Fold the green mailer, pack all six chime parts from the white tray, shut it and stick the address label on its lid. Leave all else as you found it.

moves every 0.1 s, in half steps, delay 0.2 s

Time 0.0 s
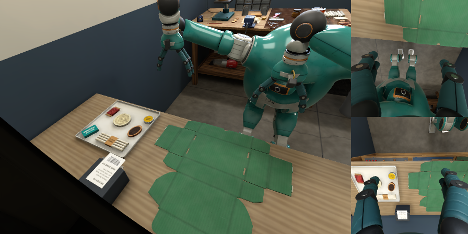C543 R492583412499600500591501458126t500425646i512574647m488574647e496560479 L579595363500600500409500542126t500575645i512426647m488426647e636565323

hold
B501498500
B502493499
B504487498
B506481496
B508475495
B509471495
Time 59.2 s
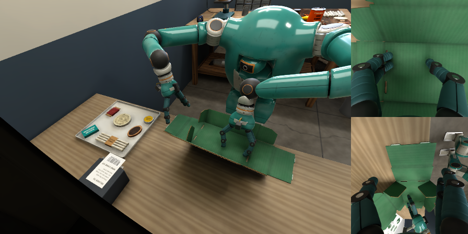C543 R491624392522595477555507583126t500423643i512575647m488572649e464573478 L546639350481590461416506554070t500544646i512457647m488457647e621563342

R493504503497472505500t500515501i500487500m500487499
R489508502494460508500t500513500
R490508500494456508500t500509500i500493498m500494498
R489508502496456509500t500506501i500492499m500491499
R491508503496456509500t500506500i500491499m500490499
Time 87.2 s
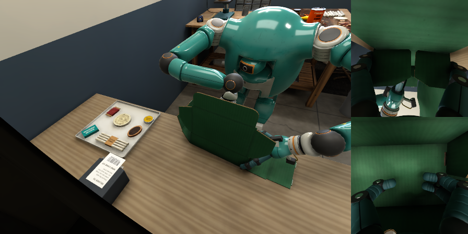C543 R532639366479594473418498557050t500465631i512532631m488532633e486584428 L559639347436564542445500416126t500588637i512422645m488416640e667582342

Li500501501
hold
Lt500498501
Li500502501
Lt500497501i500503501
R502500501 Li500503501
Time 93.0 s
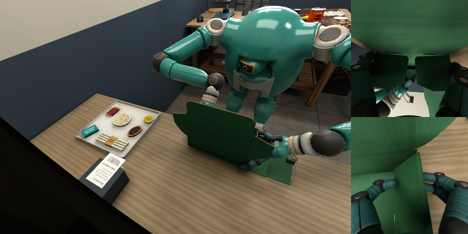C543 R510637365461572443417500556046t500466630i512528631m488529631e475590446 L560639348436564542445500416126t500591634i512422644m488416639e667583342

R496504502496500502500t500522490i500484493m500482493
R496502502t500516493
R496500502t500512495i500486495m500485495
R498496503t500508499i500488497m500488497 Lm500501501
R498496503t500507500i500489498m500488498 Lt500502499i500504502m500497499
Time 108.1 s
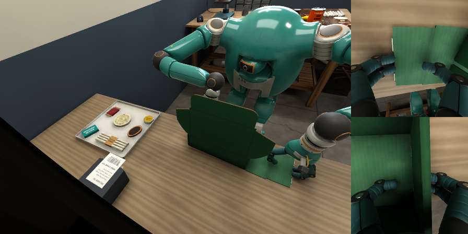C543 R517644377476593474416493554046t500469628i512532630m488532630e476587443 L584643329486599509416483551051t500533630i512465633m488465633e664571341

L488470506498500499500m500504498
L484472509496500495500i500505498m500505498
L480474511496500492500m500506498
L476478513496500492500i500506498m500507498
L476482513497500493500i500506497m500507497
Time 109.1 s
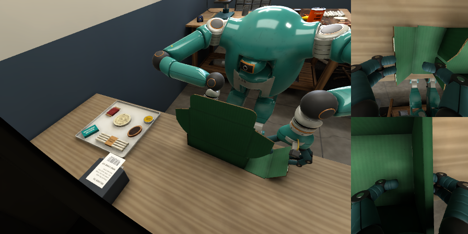C543 R516644377475593474416493554044t500470628i512532630m488532630e476587443 L579630332495600503415494552048t500533630i512468630m488468630e656567339

L543532474524500536500m500504500
L539528476525500542500i500500501m500501501
Rt500495504 L533524477527498545500i500497501m500497501
L527524482526498543500m500496501
L514516487515500527500i500497501m500496501
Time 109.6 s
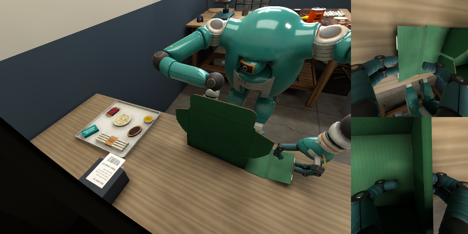C543 R516644377476593474416493554045t500470628i512532630m488532630e476588443 L587637327463590524424456547044t500533630i512471630m488472630e676571344

hold
hold
hold
L483500510506498509500
L464496521514498519500
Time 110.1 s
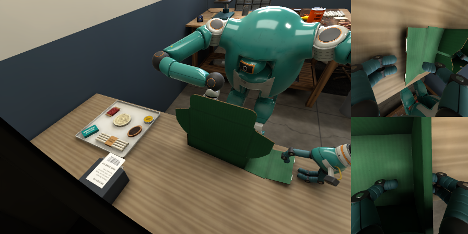C543 R516644377476593474416493554045t500470628i512532630m488532630e476588443 L589639326452583529430444544048t500533630i512468631m488468631e679573346

L458480525516500526500
L460464523517500529500
Rt500494503 L458460525512500521500
L453462529505500513500
L453464536490500510500
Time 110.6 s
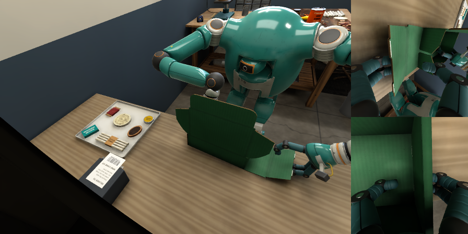C543 R516644377475593474416493554045t500470628i512532630m488532630e476588443 L579633332437568538442426535048t500533630i512468631m488468631e680577346

L454470541473500511500m500501500e504470501
L455476547465500512500e506470502
L454482549465500515500e500480500
Rt500495504 L451490546469498513500i500502500
L455494537475498507500
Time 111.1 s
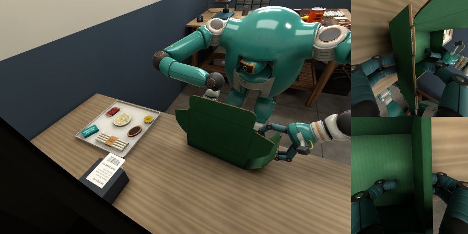C543 R516644377475593474416493554045t500469627i512532630m488532630e476588443 L566624343430566525450429550048t500533630i512467631m488468631e679573346

L497494501496500499500
L546492459513500492500i500502499
L570488441517500490500
L573488441514500490500
L570492441511498488500i500500501
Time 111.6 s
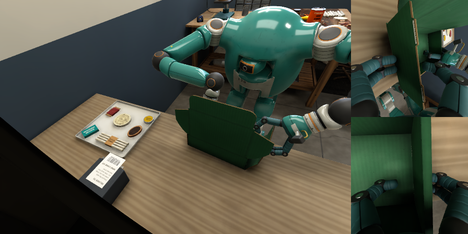C543 R516644377475593474416493554045t500469628i512532630m488532630e476588443 L567622343429568520450432554048t500533630i512468631m488468631e679570346

L570494441507498483500i500499501
L571496440502498480500
L565496445501498481500
L540500467501498488500
L512502489
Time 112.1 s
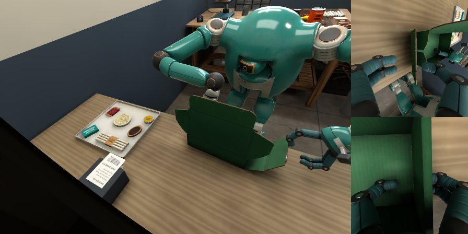C543 R516644377475593474416493554045t500469628i512532630m488532630e476588443 L587619327439576523440437549048t500533630i512468631m488468631e687566350

L499502497
L498502499498500499500
hold
L498500499
hold
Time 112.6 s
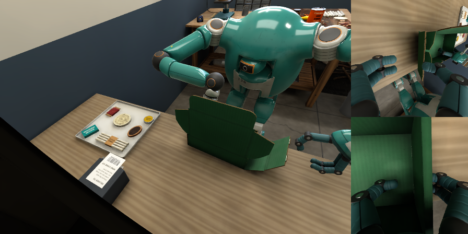C543 R516644377475593474416493554045t500469628i512532630m488532630e476588443 L590620324442578523438439549048t500533630i512468631m488468631e687565351

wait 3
L497502498
Le497494501
hold
hold
L504534498502500501500
L501560498502500504500
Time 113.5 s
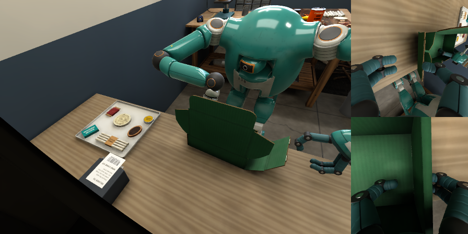C543 R516644377475593474416493554045t500469628i512532630m488532630e476587443 L590619324441578522438439549048t500533630i512468631m488468631e687564350

L484558509504502505500
L465540519504502505500
L448512530501500503500
L439490536494500501500
L436476533486498500500
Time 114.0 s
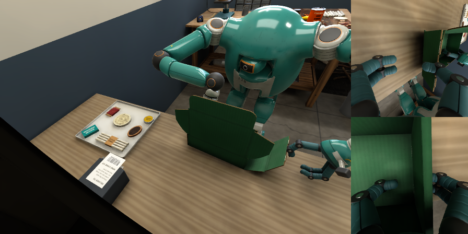C543 R516644377475593474416493554045t500469628i512532630m488532630e476587443 L587630326439575525440435548048t500533630i512468631m488468631e685570349

L435472530478496497500
L435474528470494494500e461474483
L432482528464494492500
L433494527461490485500
L435506523457484478500
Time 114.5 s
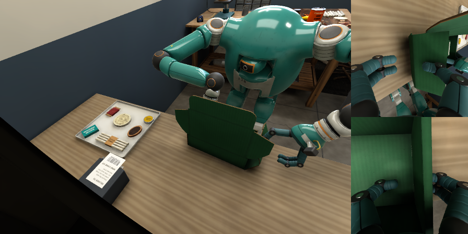C543 R516644377475593474416493554045t500470628i512532630m488532630e476587443 L569625334440579511438445556048t500533630i512468631m488468631e677568345

L442520513453478473500
L452534506452474471500t500501500
L465552498450472480500
L476560488451476490500t500502501
L490542490468486497500t500502501
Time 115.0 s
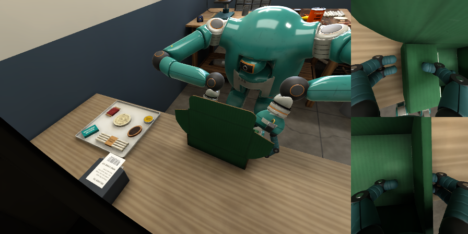C543 R516644377475593474416493555045t500469628i512532630m488532630e476587443 L554627339458585469422483560046t500532629i512468631m488468631e650568338

L499518494
hold
hold
Lt500500501
Lt500499501
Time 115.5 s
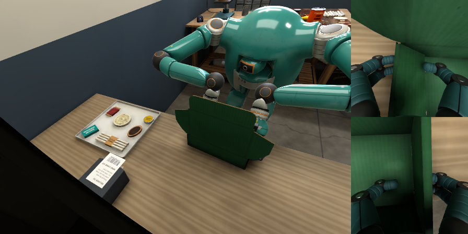C543 R516644377475593474416493554045t500469628i512532630m488532630e476587443 L551635337466576445415499552049t500534629i512468631m488468631e637575339

hold
L499502497
hold
L498504496497500501500t500500501i500505500m500505500
L494508491492500504500
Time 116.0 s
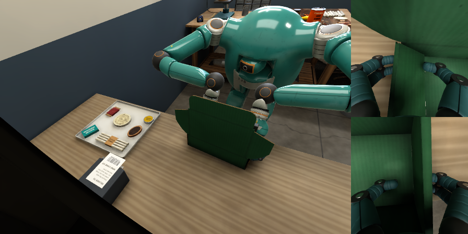C543 R516644377475593474416493554045t500469628i512532630m488532630e476587443 L551635337466576445415499552049t500534630i512468631m488468631e637575339

L494510491489500505500m500505500e496504499
L496508495488500506500t500495499i500502499m500502499
L499506497491500506500t500486496i500508497m500507497
L502504497494500505500t500479491i500514494m500513494
L505504496496500502500t500480491i500516493m500515493
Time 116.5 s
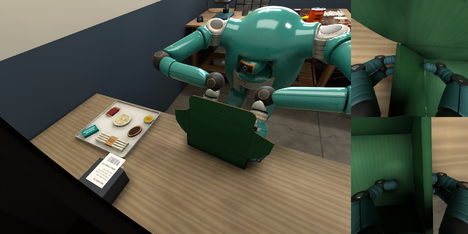C543 R516644377476593474416493554045t500469628i512532630m488532630e476588443 L550636336463571440415500552045t500534631i512471631m488472631e637576339

L505504496t500485493i500516494m500517494
L503500499t500491498i500514495m500515495
L501498503t500494500i500512496m500513497
L499496504t500494500i500512496m500513496
L499496504t500493499i500513496m500513496
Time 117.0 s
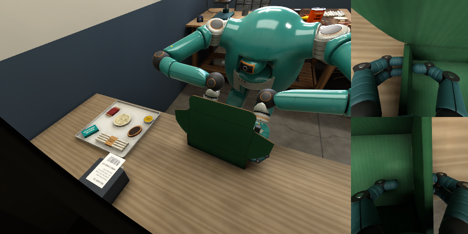C543 R516644377475593474416493554045t500470628i512532630m488532630e476588443 L552637334462568437415500552011t500512623i512485627m488484626e639577339

L499496502t500492498i500514495m500514495
L500498500t500491497i500515494m500515493
L501498498t500489496i500515492m500516492
Rt500494503 L502498497t500488494i500516491m500517491
L502498497t500488494i500515491m500516491
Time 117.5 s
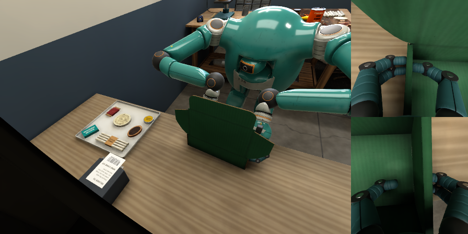C543 R516644377475593474416493554045t500470628i512532630m488532630e476588443 L553636334462568438415500553005t500510626i512489629m488489629e640577338

Lt500491496i500512493m500513492
Lt500489495i500513492m500513491
Rt500495504 Lt500490496i500512492m500513492
Lt500488494i500513491m500514491
Lt500487493i500515490m500515490
Lt500486492i500515489m500516489
Lt500489494i500513491m500514490
L499500497500498500500t500491496i500511492m500512492
L498500499498498499500t500493498i500510494m500510493
Rt500496504 Lt500494498i500509494
L498504499t500495499i500508494m500509494
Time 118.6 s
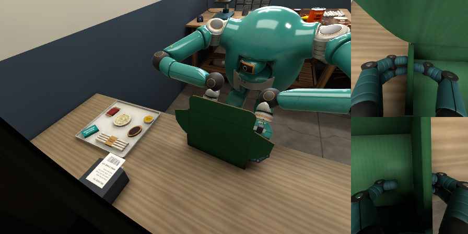C543 R516644377475593474416493554045t500469628i512532630m488532630e476588443 L553636334462568438415500552004t500511627i512490630m488490630e640577338

L498510499t500499501i500505496m500506496
L500516500501498498500
L500520500t500498500i500506496
L499524502t500496499m500506496
L499526502i500505498m500506497
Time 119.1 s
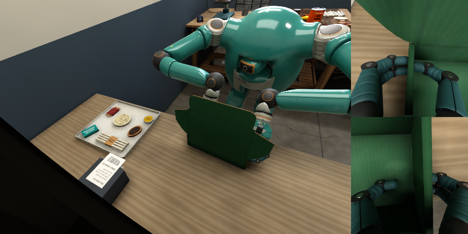C543 R516644377475593474416493554045t500470628i512532630m488532630e476588443 L553637333463568437414501551005t500513629i512491629m488491629e640577338

L499524504
Li500504499
Rt500495503
hold
hold
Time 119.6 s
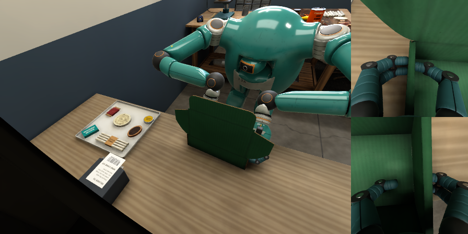C543 R516644377475593474416493555045t500470628i512532630m488532630e476588443 L553638333463568436414501551005t500513629i512491628m488491628e640579339

L499520502
L499522502
Lt500494496m500504499
L499524504
hold
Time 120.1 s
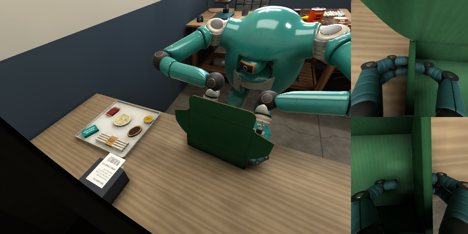C543 R516644377475593474417493555045t500469628i512532630m488532630e476588443 L553639333463568437414501551005t500513629i512491629m488491628e640579339

hold
L501522503
hold
hold
L501524503
hold
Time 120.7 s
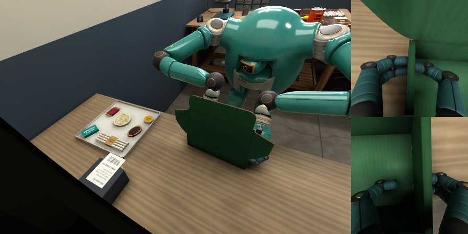C543 R516644377475593474417493555045t500469628i512532630m488532630e476588443 L553639333463569437414501551005t500512628i512491629m488491629e640579339

hold
L501526503
hold
hold
hold
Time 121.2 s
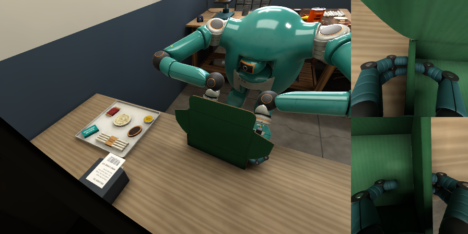C543 R516644377475593474417493555045t500469628i512532630m488532630e476588443 L553639333463569437414501551005t500512628i512491629m488490629e640579339

hold
hold
hold
hold
hold
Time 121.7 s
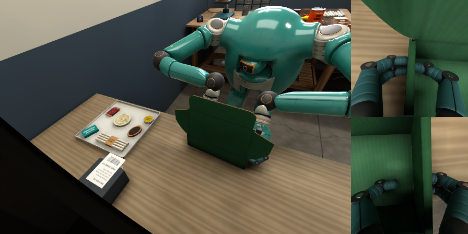C543 R516644377475593474417493555045t500469628i512532630m488532630e476588443 L553639333463569437414501551005t500512628i512491629m488490629e640579339

hold
L501526503
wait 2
Lt500497498i500502499m500503499
Lt500500501i500501500m500501500
Lt500502500i500499500m500499500
L502526501t500503500i500498500m500497500
Lt500504500i500496500m500496500
Lt500508500i500491500m500491500
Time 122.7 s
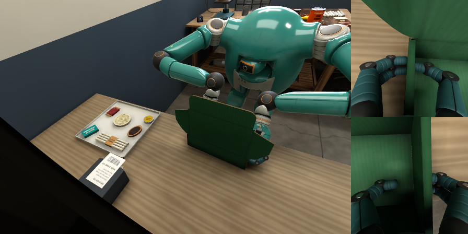C543 R516644377475593474417493555045t500469628i512532630m488532630e476588443 L553640334463570438414500551007t500514628i512489629m488489630e640579339

Lt500507501i500490501
L501522498i500493501m500494501
hold
hold
hold
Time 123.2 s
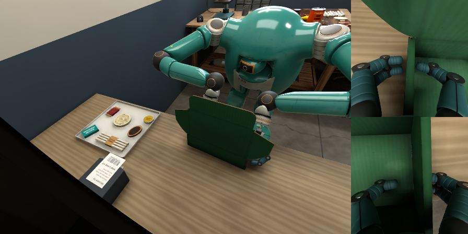C543 R516644377475593474417493555045t500469628i512532630m488532630e476588443 L553640334463571440415500552025t500522629i512479630m488480630e640579339

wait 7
L503510499494500501500t500508500i500492500m500492500
L504498501497502501500t500511501i500489500m500488500
Rt500496504 L507480505500502500500
L509464511508502496500t500506501i500494500
L514450522521502488500e508446498
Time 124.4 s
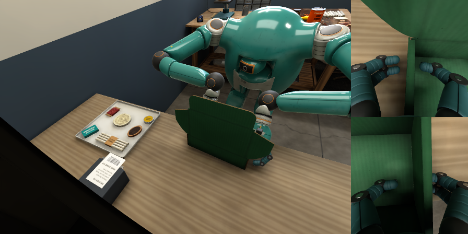C543 R516644377476593474416493554045t500469628i512532630m488532630e476588443 L554639334463572441415500553041t500530630i512472630m488472631e641578338

L520444531531500480500t500501500
L523444533535494481500
R499508504 L527450528537482485500
R499474509 L534458518539458496500
R501436513 L539466507540434506500
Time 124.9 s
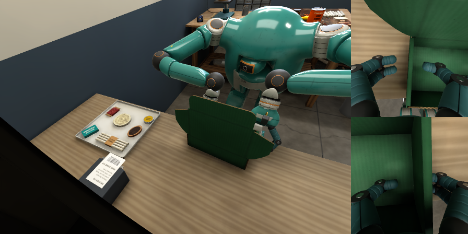C543 R516644377475593474416493554045t500469628i512532630m488532630e476587443 L559625342475588460414498550048t500534630i512468630m488468630e643565338

R498416513500506500500t500499499 L539472500535426510500
R494420515502514497500t500501498 L538478497532424510500e532490503
R484436520504538488500 L536482498532426510500e537490503
R475450526504562481500e489458516 L536480498531426512500e543490505
R468460529505572479500e485454526 L537480496531426512500e548490509
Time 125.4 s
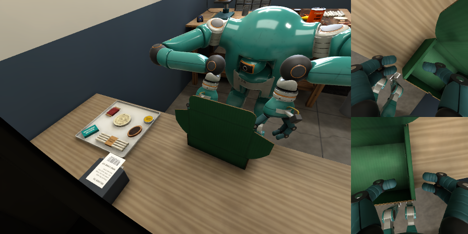C543 R515627381475594478421494561048t500466630i512532630m488532630e474579443 L570617344486597480402484487049t500534630i512468630m488468630e650561339

R468464529506576477500 L537480496531426512500
R468470532507576476500e483480535 L538484497532426510500
R465466529504576476500e483464542 L534480497528430509500
R465466529503578478500e483466549 L523488499518456505500
R469470530505572479500
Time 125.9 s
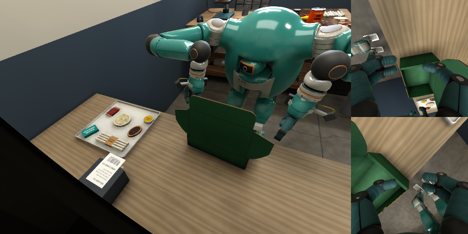C543 R507616390488599495479502598048t500467630i512532630m488532630e470570451 L580611343482598499438488423048t500534630i512468630m488468630e664559341

R480484518503544485500
hold
hold
hold
R500500500
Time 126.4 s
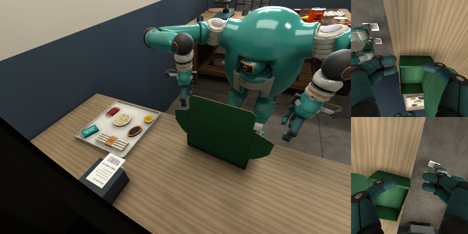C543 R502611395500600500522500598048t500467630i512532630m488532630e467565460 L582610343481598502448492415048t500534630i512468630m488468630e668558343

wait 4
Rt500499502i500502502m500502502
Rt500490510i500511510m500511510
Rt500475516i500526516m500526516
Rt500469514i500531514m500531514
Rt500471507i500527507m500527507
Rt500481501i500514502
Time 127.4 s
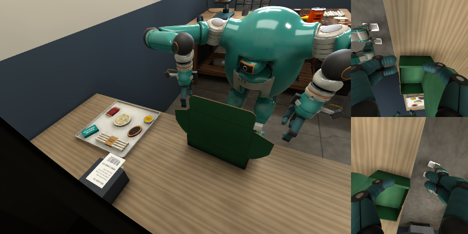C543 R502611395500600500521500598069t500457639i512543640m488543640e467565460 L582610343481598502448492415048t500534630i512468630m488468630e668558343

Rt500489499i500510500m500510500
hold
hold
R464506502500514500500t500511500i500490500m500490500 L539500503505500506500
R428510506500528500500t500513500i500488500m500488500 L579498506511502512500
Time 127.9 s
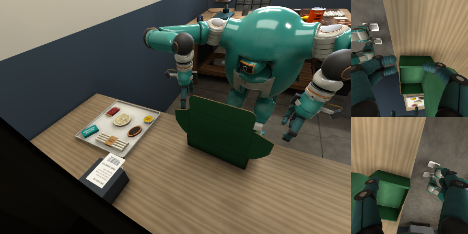C543 R502611395500600500521500598126t500425645i512574647m488574647e467565460 L582610343481598502448492415048t500534630i512468630m488468630e668558343

R417510508500532500500i500489499 L593496506513502514500
R422510507500530500500t500508499i500490499m500491499 L592498508514502512500
R452508503500518500500t500506500i500489500m500490500 L589500506514502512500
R484504501t500506500i500488500m500489500 L590498504515502513500
R500500500501502503500t500506500i500488500m500489500 L591498505515502513500
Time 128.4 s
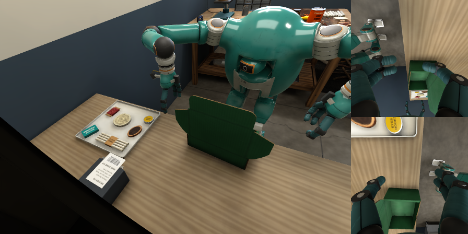C543 R483614397501600500544500590099t500441645i512557647m488558647e465566469 L605610345470594513447495415048t500534630i512468630m488468630e695552359

Rt500507500i500488500m500489500 L591498505513502514500
Rt500507500i500488500m500489500 L590498504513502514500
Rt500508500i500495500m500489500 L583498504512504511500e533480562
Rt500508500i500495500m500496500 L551500504508502506500
Rt500509500i500497500m500495500 L516500501
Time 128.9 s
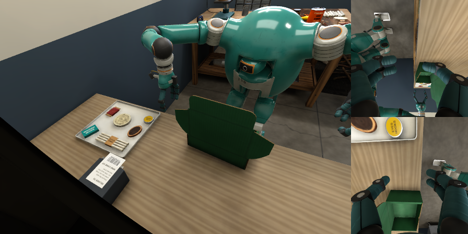C543 R483614397499600500545500589076t500449646i512541647m488543647e465566468 L627609346459588524446499416048t500534630i512468630m488468630e708544377

Rt500509500
Rt500502500i500495500m500494499 L498500499500502500500
Rt500513498i500487498m500487498 L500500500
R500500500t500504500i500497500m500497500
Rt500501500i500503500m500503500
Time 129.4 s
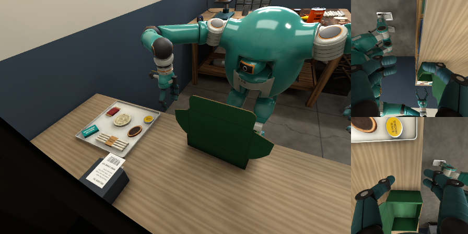C543 R483614397499600500545500589059t500459646i512536647m488536647e465566468 L632609347458586527445500416049t500534630i512468630m488468630e710543381

B503496501
B509490504
Rt500499500 B516483507
B521477509
B525472510
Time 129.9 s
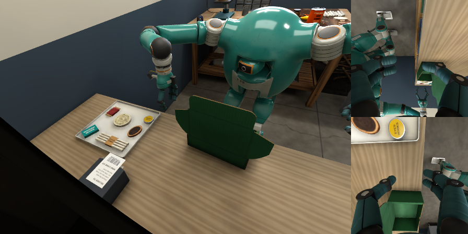C543 R481613395499600500544500590057t500462645i512537646m488536646e463566467 L629609347457586527446499416049t500534630i512468630m488468630e708543381

B528469512
B530468513
B530468512
B528469511
B525472511
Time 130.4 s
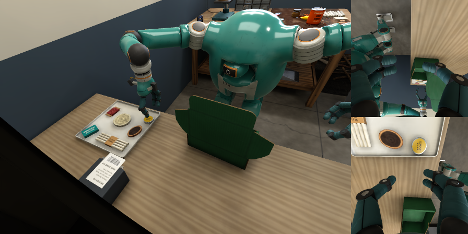C543 R462614386499600500540500591057t500462645i512537646m488536646e443566457 L613609343456586525450499414049t500534630i512468630m488468630e691543382

L502500501 B521477509
B516483507
B510489504
hold
hold
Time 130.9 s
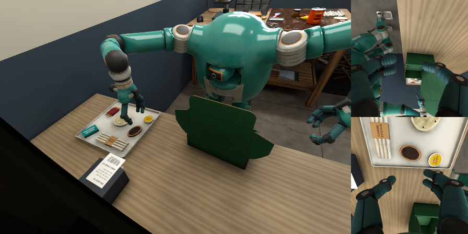C543 R447614377500600500537500593057t500462645i512537646m488536646e424566448 L599609340456587524453500412049t500534630i512468630m488468630e675543381

hold
hold
hold
R457524475500504500500
R414548448498510499500
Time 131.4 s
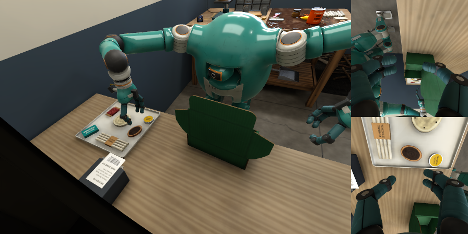C543 R447614377499600500537500593057t500462645i512537646m488536646e423566447 L599609340456586523453500412049t500534630i512468630m488468630e674543381

R398558439498510499500
R405554444500510500500
R441534466
hold
hold
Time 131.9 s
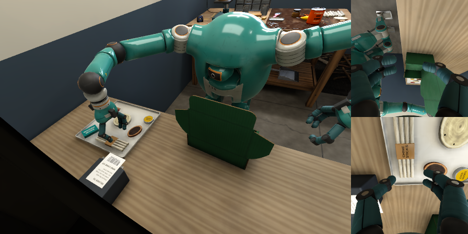C543 R426626365501600501544499590057t500462645i512537646m488537646e425572440 L599609340456587523453500412049t500534630i512468630m488468630e674543381

R500500500
R494504501
R474520509499504502500
R455538520499506502500
R455546522
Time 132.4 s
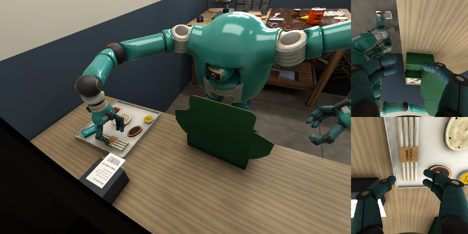C543 R424627365500600500545500589057t500462645i512537646m488537646e425573439 L599609340456586523453500412049t500534630i512468630m488468630e674543381

R465544515498504499500
R481542506
R493540503
R500526500
hold
